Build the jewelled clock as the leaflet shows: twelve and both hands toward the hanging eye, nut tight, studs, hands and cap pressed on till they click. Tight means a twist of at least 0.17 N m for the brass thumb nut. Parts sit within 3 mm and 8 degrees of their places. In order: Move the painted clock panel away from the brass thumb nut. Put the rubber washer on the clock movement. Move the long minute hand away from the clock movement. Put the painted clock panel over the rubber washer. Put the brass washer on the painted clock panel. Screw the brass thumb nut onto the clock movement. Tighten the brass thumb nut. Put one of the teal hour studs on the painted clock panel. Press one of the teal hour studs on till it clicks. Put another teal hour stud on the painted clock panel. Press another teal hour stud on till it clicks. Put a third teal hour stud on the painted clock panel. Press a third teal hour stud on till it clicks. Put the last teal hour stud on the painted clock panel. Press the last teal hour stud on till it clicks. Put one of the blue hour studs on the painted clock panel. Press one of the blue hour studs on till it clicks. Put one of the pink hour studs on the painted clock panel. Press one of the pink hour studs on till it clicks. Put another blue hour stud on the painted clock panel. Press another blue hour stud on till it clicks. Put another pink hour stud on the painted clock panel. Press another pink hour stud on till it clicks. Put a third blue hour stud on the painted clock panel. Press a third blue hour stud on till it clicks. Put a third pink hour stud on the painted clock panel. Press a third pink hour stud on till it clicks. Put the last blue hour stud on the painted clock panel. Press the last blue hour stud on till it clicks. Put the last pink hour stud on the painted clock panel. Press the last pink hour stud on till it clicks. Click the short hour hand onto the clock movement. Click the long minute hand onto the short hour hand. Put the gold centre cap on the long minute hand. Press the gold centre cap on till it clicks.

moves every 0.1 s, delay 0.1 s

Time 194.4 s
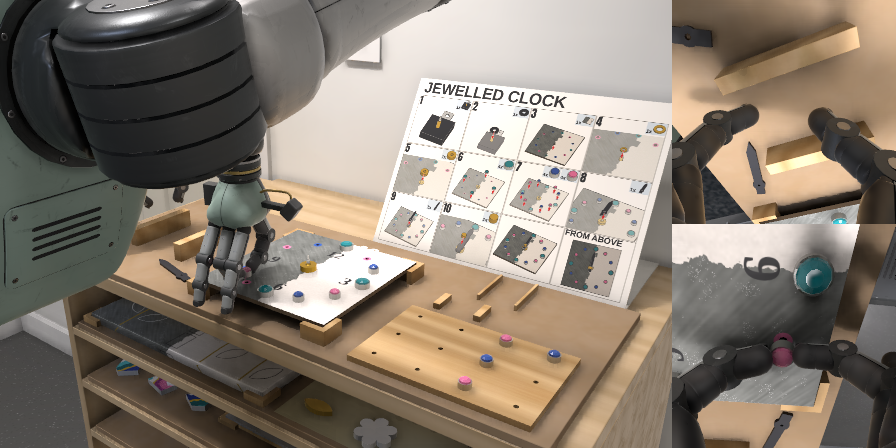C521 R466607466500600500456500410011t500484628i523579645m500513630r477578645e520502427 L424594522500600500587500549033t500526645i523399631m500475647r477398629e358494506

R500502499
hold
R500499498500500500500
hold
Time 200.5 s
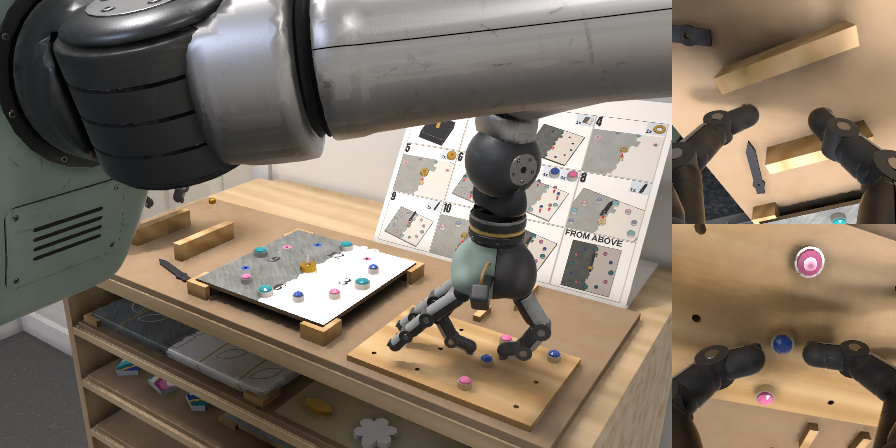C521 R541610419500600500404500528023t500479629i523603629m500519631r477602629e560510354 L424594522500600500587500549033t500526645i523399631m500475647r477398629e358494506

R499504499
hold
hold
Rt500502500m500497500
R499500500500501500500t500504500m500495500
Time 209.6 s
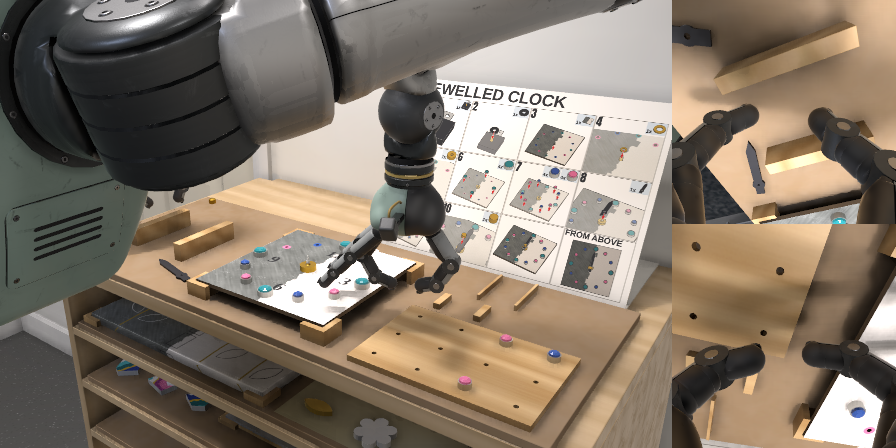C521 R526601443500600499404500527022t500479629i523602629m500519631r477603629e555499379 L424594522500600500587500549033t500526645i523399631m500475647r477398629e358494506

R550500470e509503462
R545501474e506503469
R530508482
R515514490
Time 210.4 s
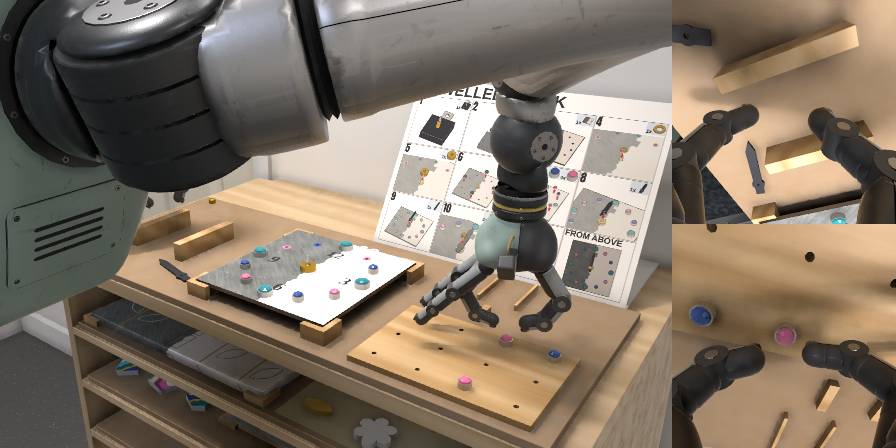C521 R550606430500600499404500527022t500479629i523602629m500519631r477603629e558502364 L424594522500600500587500549033t500526645i523399631m500475647r477398629e358494506

R499499499
hold
R499500500
R498500500
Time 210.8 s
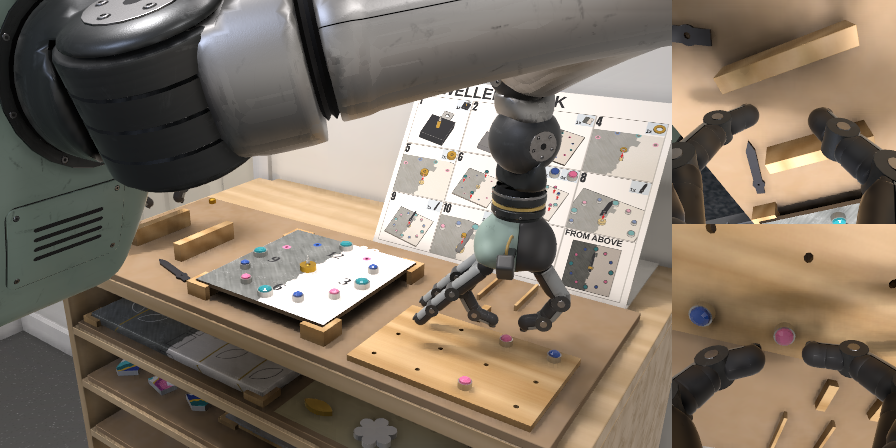C521 R550606430500600499404500527022t500479629i523602629m500519631r477603629e558502364 L424594522500600500587500549033t500526645i523399631m500475647r477398629e358494506

hold
hold
hold
R499506499501501500500
R499512499
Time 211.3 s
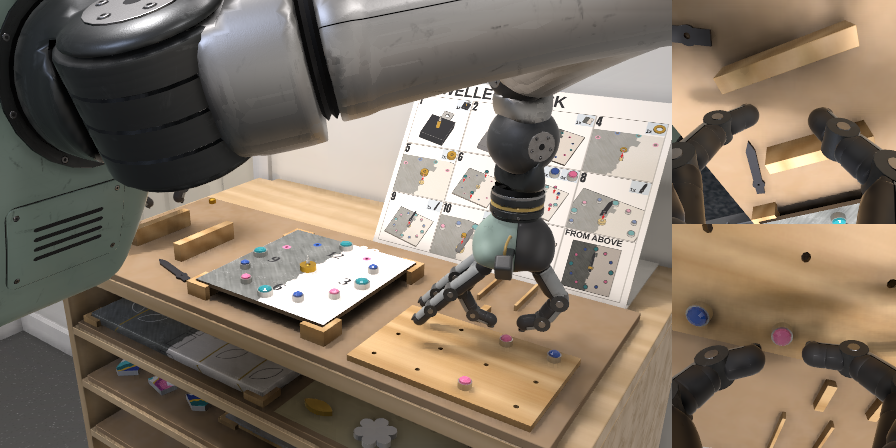C521 R549606430500600499404500527022t500479629i523602629m500519631r477603629e558503364 L424594522500600500587500549033t500526645i523399631m500475647r477398629e358494506

R500514499
R500512500
R499507499
R499502499
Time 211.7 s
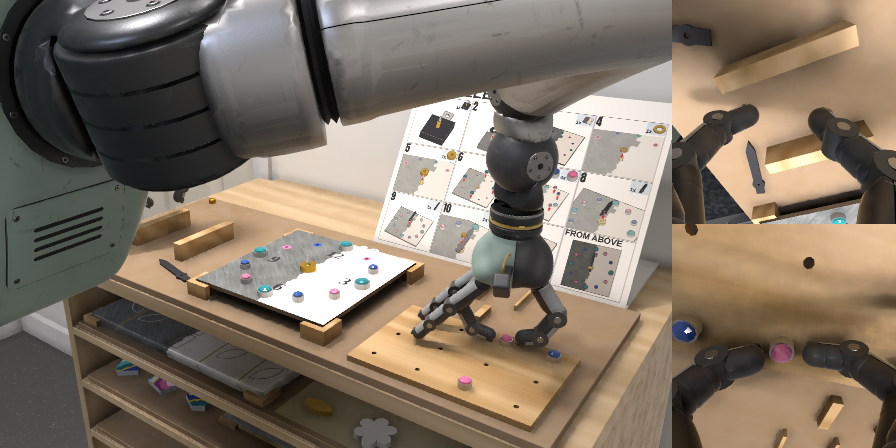C521 R549612430500600499404500528022t500479629i523602629m500519630r477603629e559505365 L424594522500600500587500549033t500526645i523399631m500475647r477398629e358494506

hold
hold
Rt500501500m500499500
Rt500504500m500496500
hold
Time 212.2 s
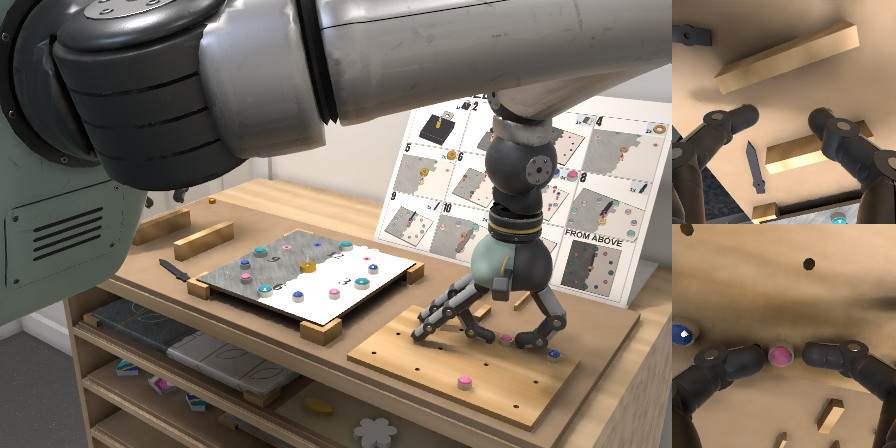C521 R549612430500600500404500528021t500479629i523602629m500518630r477603629e559505365 L424594522500600500587500549033t500526645i523399631m500475647r477398629e358494506

Rt500504500m500496500
Rt500504501m500496501
Rm500496501
Rt500504500m500495500
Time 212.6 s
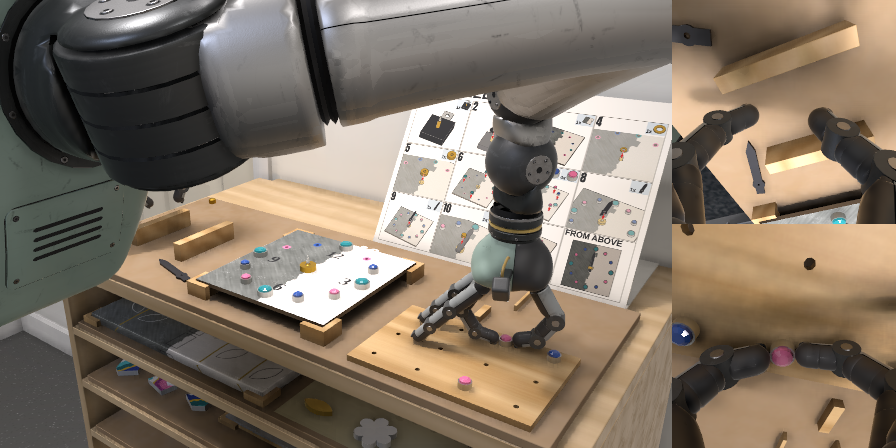C521 R549612430500600500404500528014t500483629i523602629m500514631r477603629e559505365 L424594522500600500587500549033t500526645i523399631m500475647r477398629e358494506

Rt500500499m500499499
Rt500502498i500498502m500496497r500497502
Rt500503497i500494505m500493496r500494505
R499496499t500504498r500494505
R499491499t500505498i500494505m500493497r500494505
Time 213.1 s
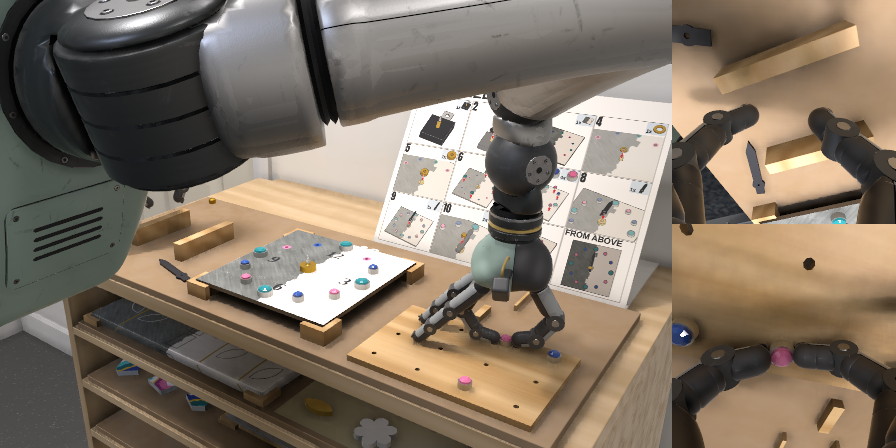C521 R549612430500600500404500528012t500483628i523600631m500512630r477600631e559505365 L424594522500600500587500549033t500526645i523399631m500475647r477398629e358494506

R500484499i500494505r500494505
R499477500i500494505r500493505
R493471505i500493505m500493497r500493505e497485503
R484469513r500493504e495482513
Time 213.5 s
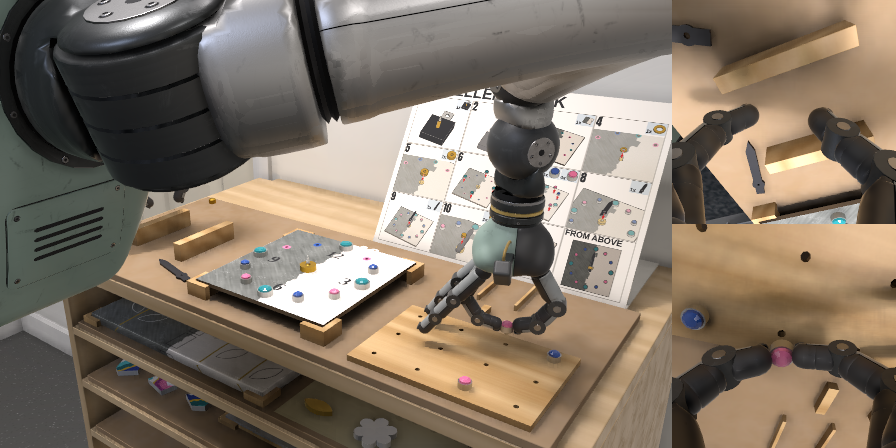C521 R549606430500600500404500528011t500483628i523594636m500512630r477593637e558503364 L424594522500600500587500549033t500526645i523399631m500475647r477398629e358494506

R472480526r500493504e493487530
R460493538i500497502r500494504e490493546
R454500543i500497502r500494503e486497555
R454500544e483499554
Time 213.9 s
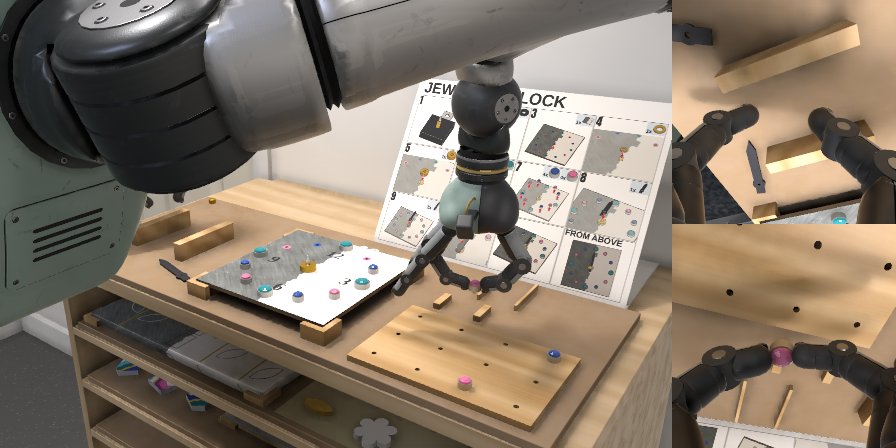C521 R535598443500600500404500528011t500483628i523588640m500512630r477584642e553497381 L424594522500600500587500549033t500526645i523399631m500475647r477398629e358494506

R455499542r500498501e479502553
R454499542r500497501e475502552
R455499541e472502549
R454499542e468503548
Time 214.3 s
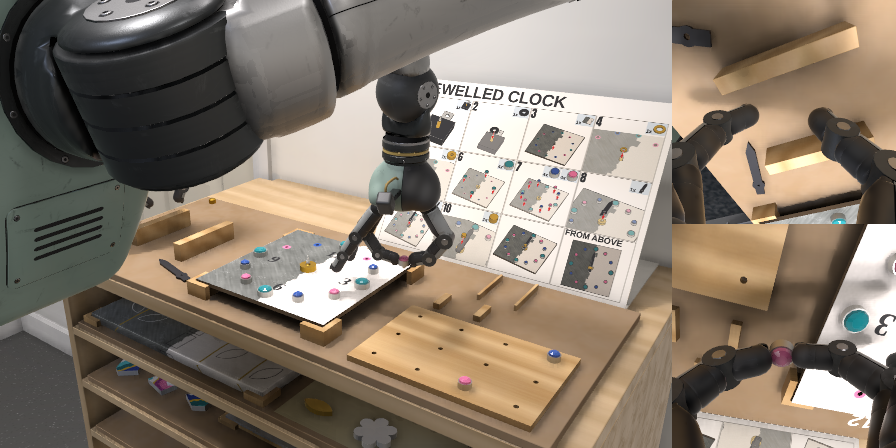C521 R515598462500600499404501528011t500483628i523586642m500512630r477579645e543497403 L424594522500600500587500549033t500526645i523399631m500475647r477398629e358494506

R455500542e465506546
R455499542e462507543
R456499541e458506540
R455499541e453506538
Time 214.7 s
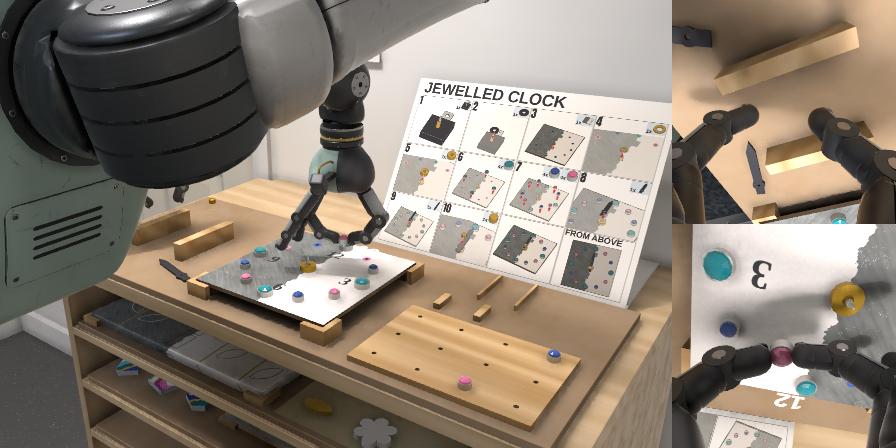C521 R495598481500600499404501528011t500483628i523586642m500512630r477578645e525499422 L424594522500600500587500549033t500526645i523399631m500475647r477398629e358494506

R459501538e452508534
R465505532
R478513520
R492519507
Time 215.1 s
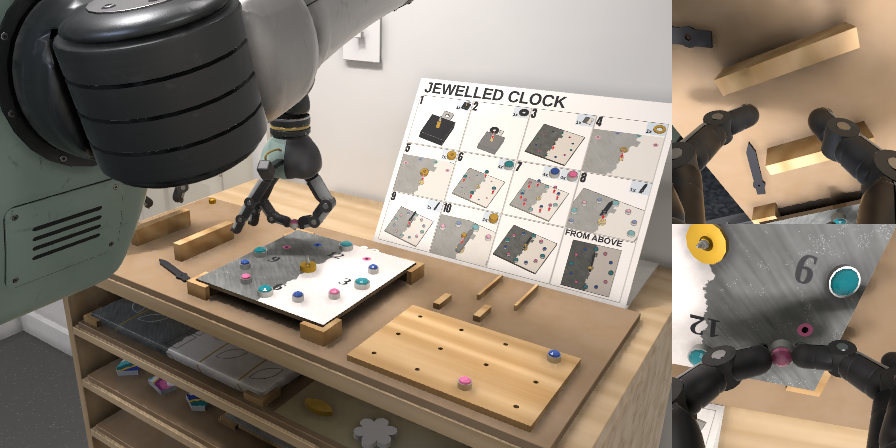C521 R478600497500600499404501528011t500483628i523586642m500512630r477578645e507503434 L424594522500600500587500549033t500526645i523399631m500475647r477398629e358494506

R500514500
hold
hold
hold
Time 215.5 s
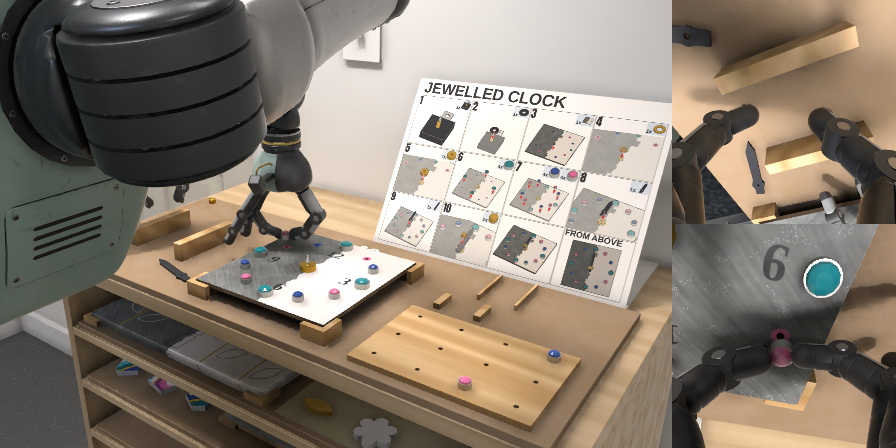C521 R477605498500600499404500528011t500483628i523586642m500512630r477578645e507506435 L424594522500600500587500549033t500526645i523399631m500475647r477398629e358494506

hold
hold
R501499498
R502499497
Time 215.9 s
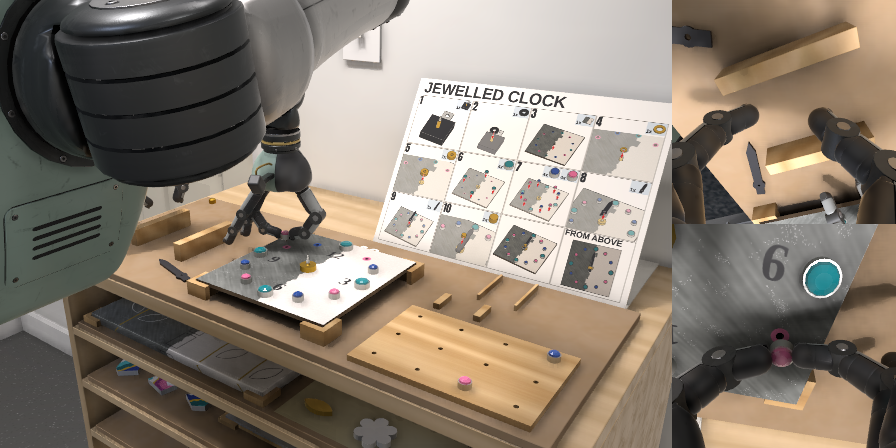C521 R477605498500600500404500528011t500483628i523586642m500512630r477578645e507506435 L424594522500600500587500549033t500526645i523399631m500475647r477398629e358494506

hold
hold
hold
R499503498
R499506498500499501500
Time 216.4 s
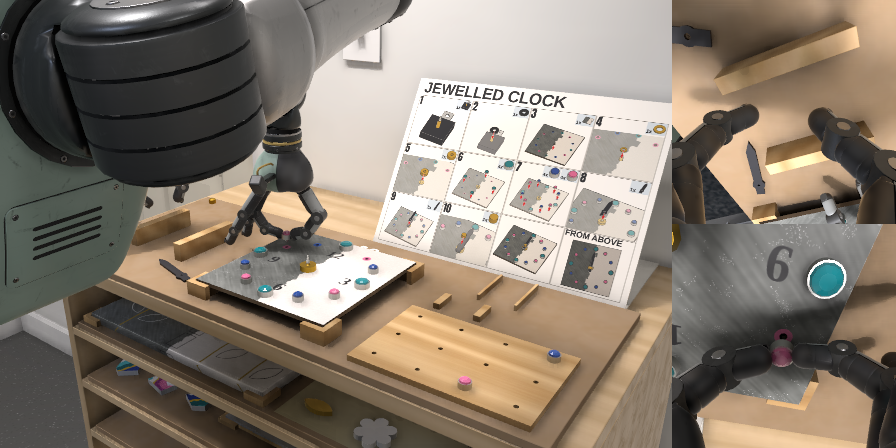C521 R478605498500600500404500528011t500483628i523586642m500512630r477578645e508506435 L424594522500600500587500549033t500526645i523399631m500475647r477398629e358494506

R500507498
R501505498500500500500
hold
hold
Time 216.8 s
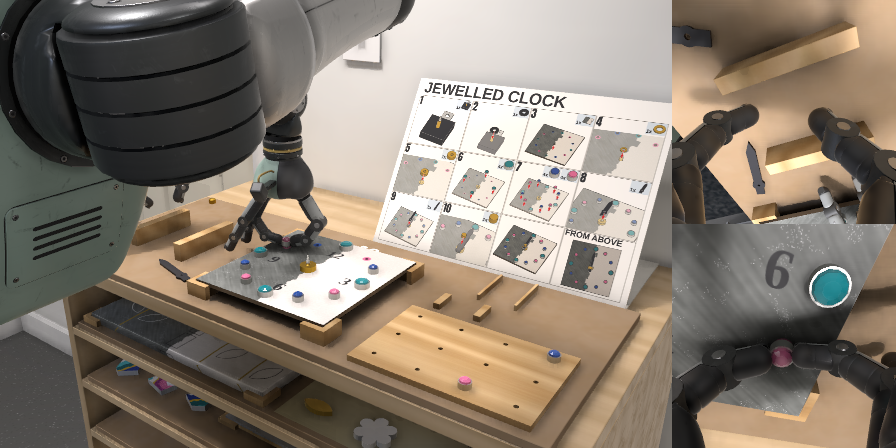C521 R477608497500600499404500527011t500484628i523586642m500512630r477578645e508508435 L424594522500600500587500549033t500526645i523399631m500475647r477398629e358494506

hold
Rt500502499m500496498
R500499499500501500500t500500499m500499500
Rt500499500m500501500
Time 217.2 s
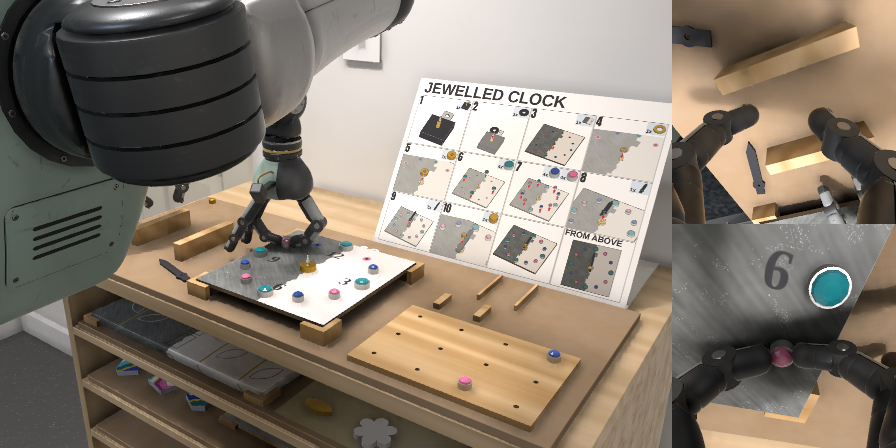C521 R477608497500600499404500528012t500483628i523586642m500513630r477578645e507508435 L424594522500600500587500549033t500526645i523399631m500475647r477398629e358494506

Rt500499500
Rt500499500m500501500
R500498498t500499500m500501500
R499491498t500495500m500504500
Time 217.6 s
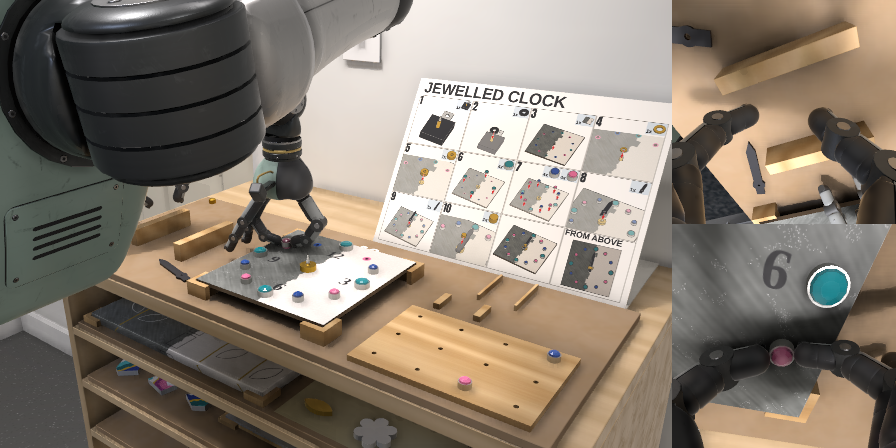C521 R477608497500600499404500528015t500482628i523586642m500514630r477578645e507508435 L424594522500600500587500549033t500526645i523399631m500475647r477398629e358494506

R498484499500499500500
R492489501t500497500i500505496m500504500r500508496
R487498502500499500500t500500501i500508494r500514492
R490505502i500512491r500514492
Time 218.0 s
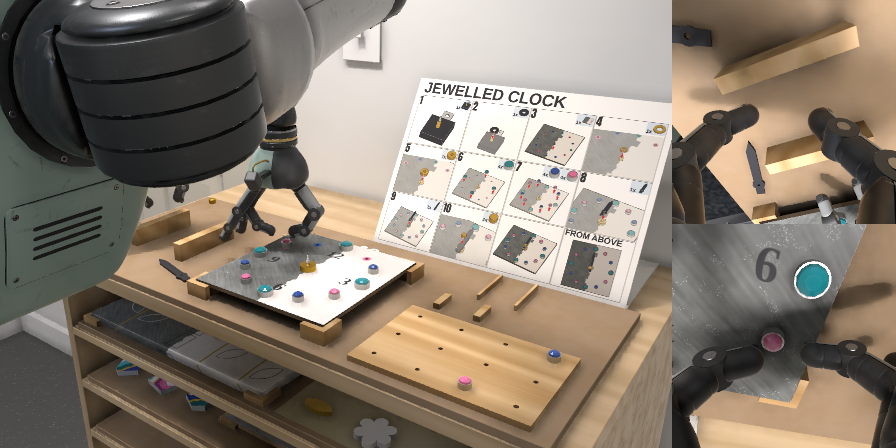C521 R474604498500600499404500527023t500478628i523590639m500519631r477585642e505506436 L424594522500600500587500549033t500526645i523399631m500475647r477398629e358494506

R496508500i500511492r500513491
R500510499i500508494r500510493
R500512498r500508494
R499512498r500505496
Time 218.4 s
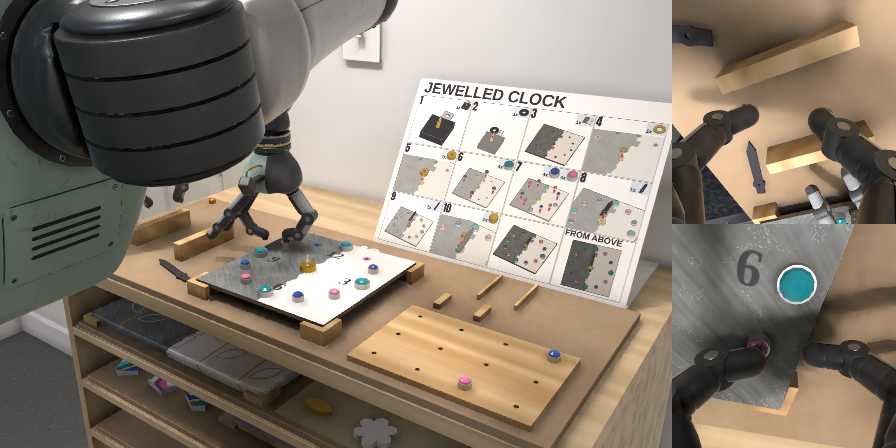C521 R474606498501600499404501527021t500480626i523601630m500519631r477599632e504508436 L424594522500600500587500549033t500526645i523399631m500475647r477398629e358494506

hold
R497509499t500498505
Rt500497506
R497508499t500497507
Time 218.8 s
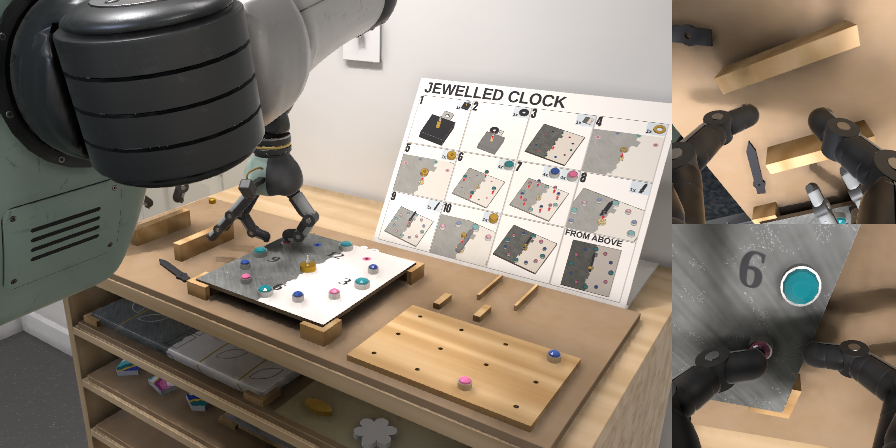C521 R474607498501600499404502528021t500480625i523602630m500519631r477601630e503508437 L424594522500600500587500549033t500526645i523399631m500475647r477398629e358494506

R497503499
R497498499t500496508
R498493499t500497507
R501489497
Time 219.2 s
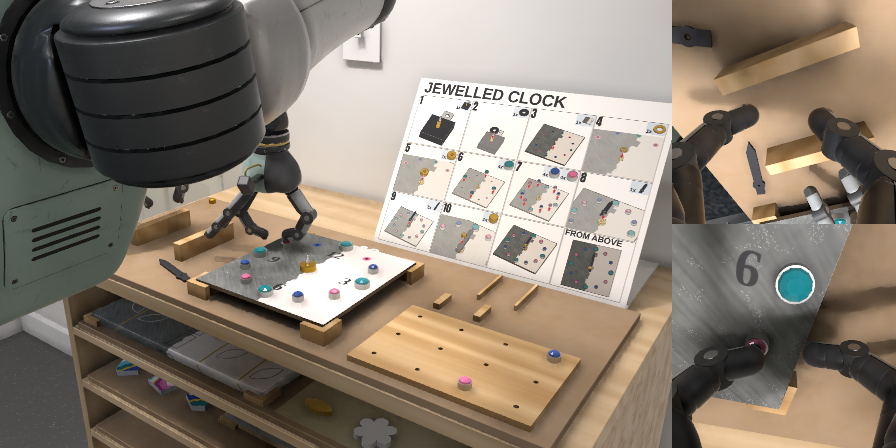C521 R473605499501600499404501527024t500478631i523602630m500519631r477601630e503507436 L424594522500600500587500549033t500526645i523399631m500475647r477398629e358494506

R511489488501505501500e516491492
R522492478501511501500t500501498i500501499r500501500
R533496469500516501500t500502496
R540498464500520500500r500501499e542495474
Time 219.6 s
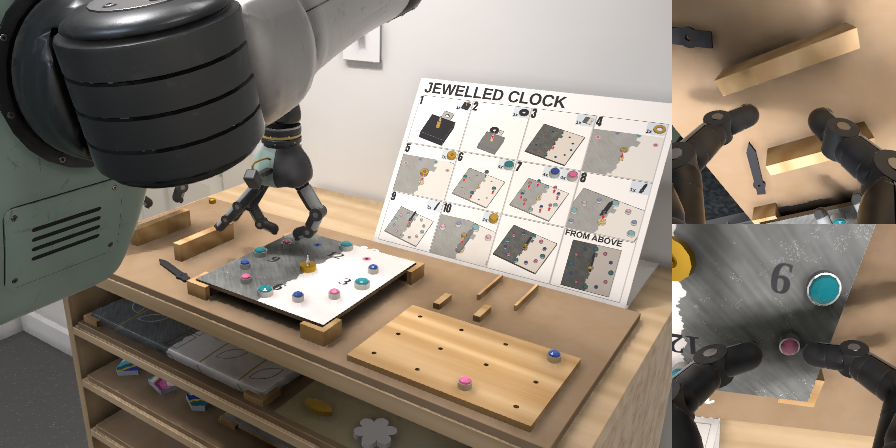C521 R482602491500600500409500541024t500478631i523601630m500519631r477602630e516504430 L424594522500600500587500549033t500526645i523399631m500475647r477398629e358494506

R544499460500522500500e542489468
R546499457499523500500i500502498e543494463
R547500456499524500500e542501460
R547500456499524500500e539502457
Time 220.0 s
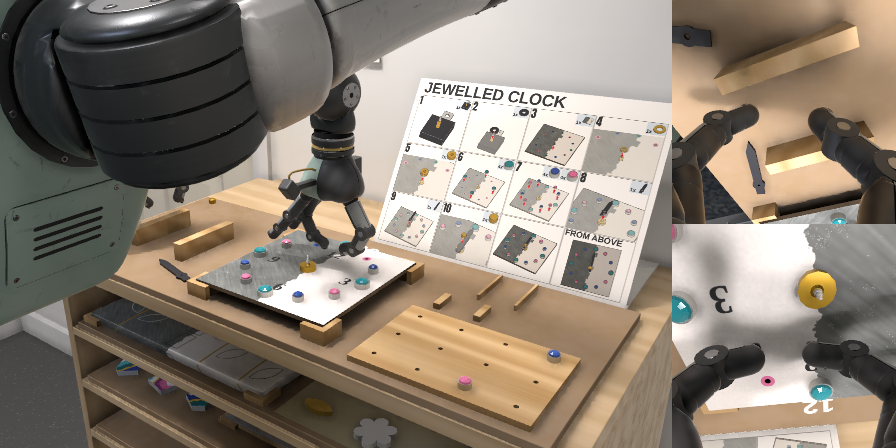C521 R502602473500600500429500570023t500479629i523601631m500519631r477602629e536501413 L424594522500600500587500549033t500526645i523399631m500475647r477398629e358494506

R547500457500523500500e534502456
R546499457500523500500e531503453
R547499457499524500500e527503452
R547500457499524500500e522504453
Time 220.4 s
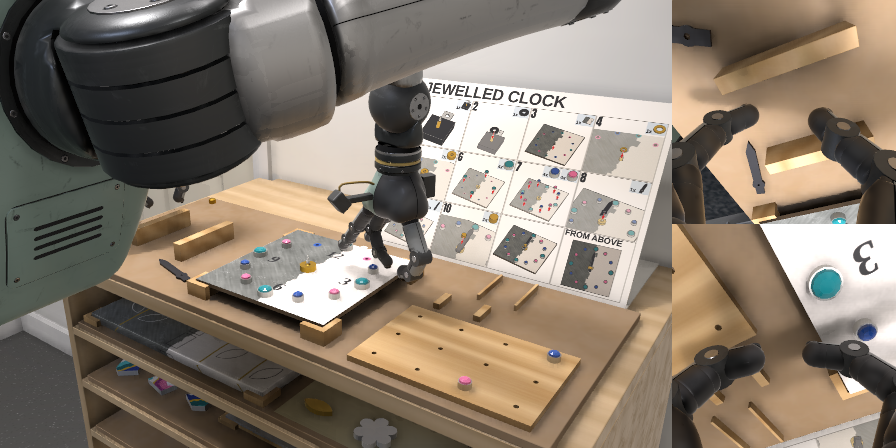C521 R523601455500600500458500591023t500479629i523601631m500519631r477603629e551502392 L424594522500600500587500549033t500526645i523399631m500475647r477398629e358494506

R547500457499524500500e519504451
R548499456500524500500e516505448
R547499457500524500500e512506450
R547500457499523500500e508506454
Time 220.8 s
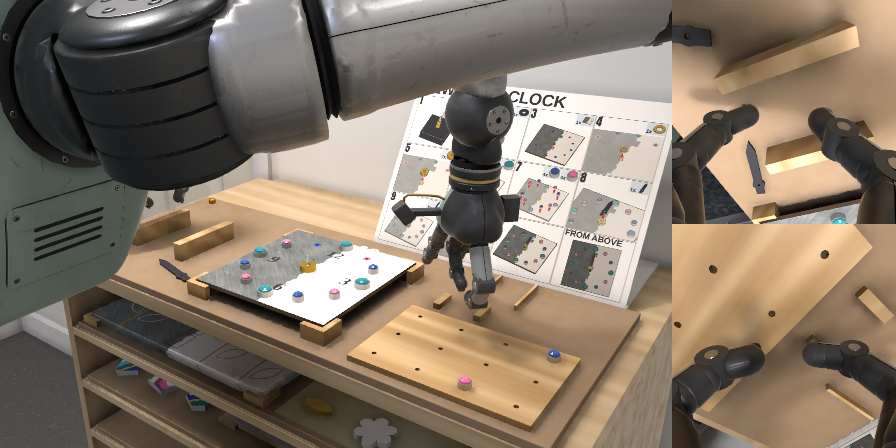C521 R544601437499600500494500600023t500479629i523601631m500519631r477603629e558504369 L424594522500600500587500549033t500526645i523399631m500475647r477398629e358494506

R543500460499521500500e504505461
R537501465500519499500
R525508476500514499500
R513514487500507499500
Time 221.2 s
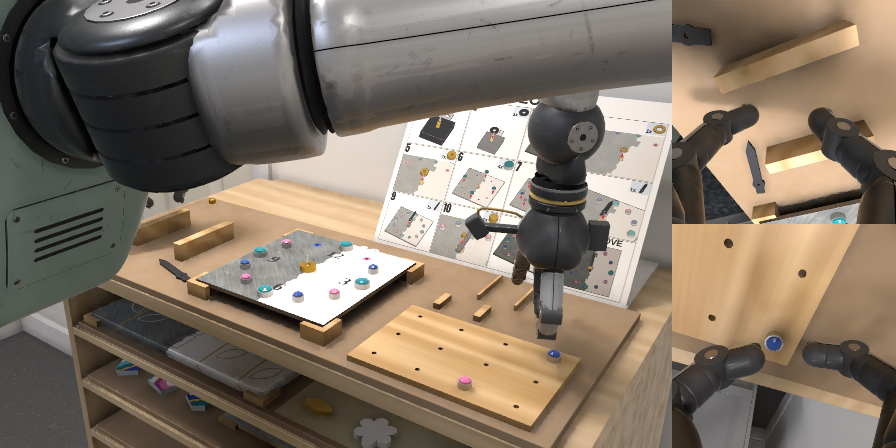C521 R560602423499600500520500598023t500479629i523601631m500519631r477603629e559506355 L424594522500600500587500549033t500526645i523399631m500475647r477398629e358494506

R505511495499503500500
hold
hold
hold
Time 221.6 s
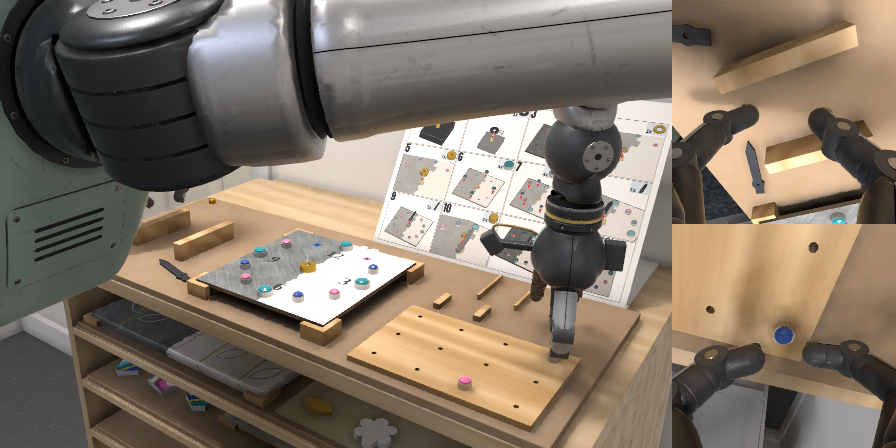C521 R562606421499600499524501597023t500479629i523601631m500519631r477603629e560508353 L424594522500600500587500549033t500526645i523399631m500475647r477398629e358494506

hold
hold
R499499500
R498499501
hold
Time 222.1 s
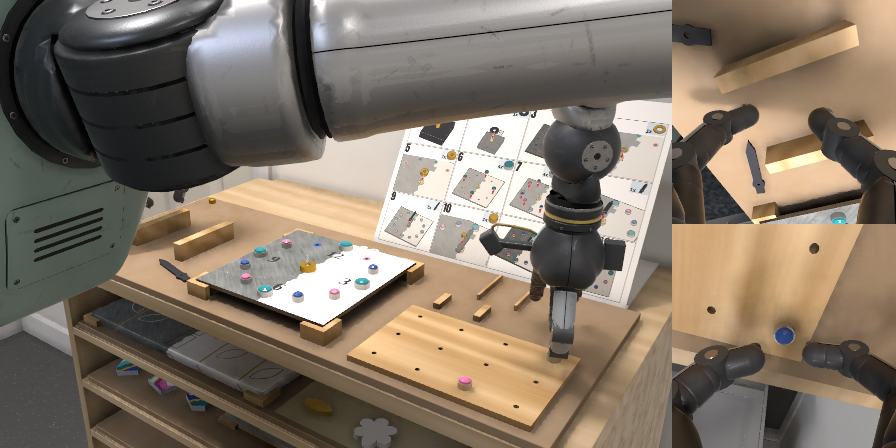C521 R562606421499600499524501597023t500479629i523601631m500519631r477603629e560508353 L424594522500600500587500549033t500526645i523399631m500475647r477398629e358494506

hold
hold
R500506499501500499500
R500513499
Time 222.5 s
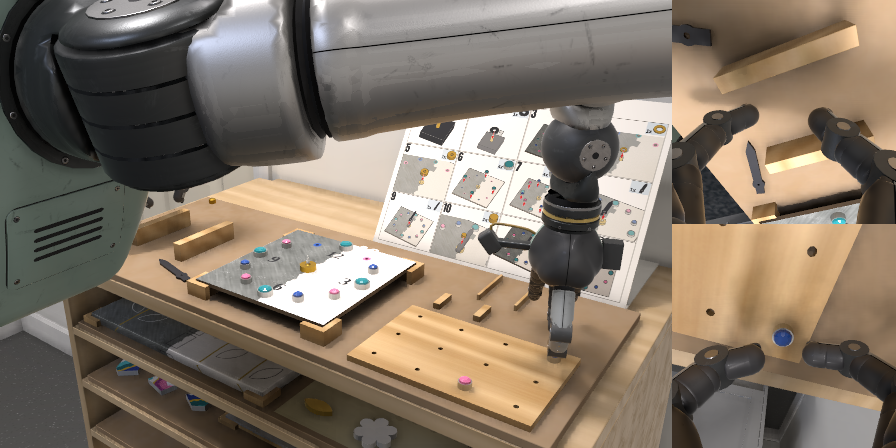C521 R561606422499600499524501597023t500479629i523601631m500519631r477603629e560508353 L424594522500600500587500549033t500526645i523399631m500475647r477398629e358494506

R500515498
R500512499
R499507499
R499502499
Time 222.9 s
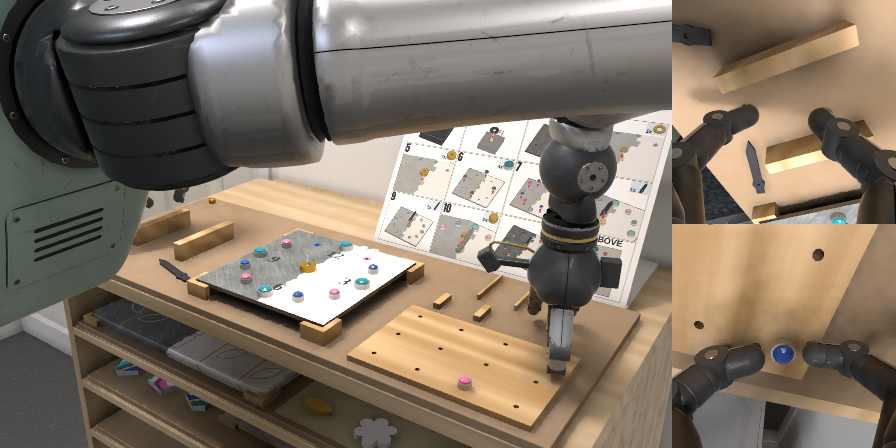C521 R562612421500600500524500597023t500479629i523601631m500519630r477603629e560511354 L424594522500600500587500549033t500526645i523399631m500475647r477398629e358494506

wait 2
Rt500501500i500502498m500499500
Rt500504500m500495500
hold
Rt500504500
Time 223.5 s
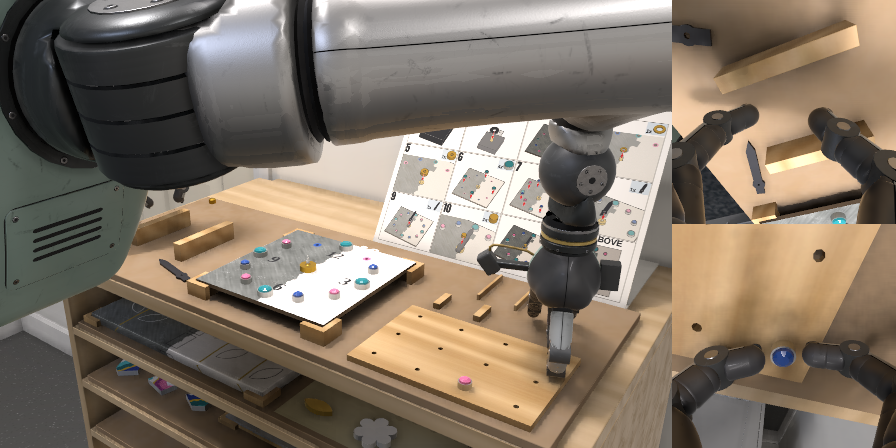C521 R562612421500600500524500597020t500480628i523601631m500517630r477603629e560511354 L424594522500600500587500549033t500526645i523399631m500475647r477398629e358494506

Rt500504500m500496500
Rm500496501
Rt500503501m500496501
Rt500499500i500502498m500499499
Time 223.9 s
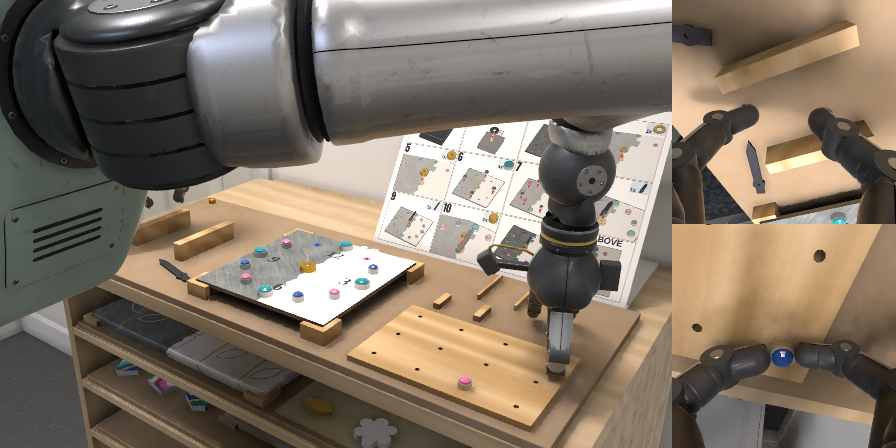C521 R562612422500600500524500597013t500483629i523601631m500514631r477603629e560511354 L424594522500600500587500549033t500526645i523399631m500475647r477398629e358494506

Rt500501499i500500499m500496498r500497503
R499501499t500503498i500497503m500493496r500494505
R499497499i500494505r500494505
R499491499t500505498i500494505m500493497r500494505
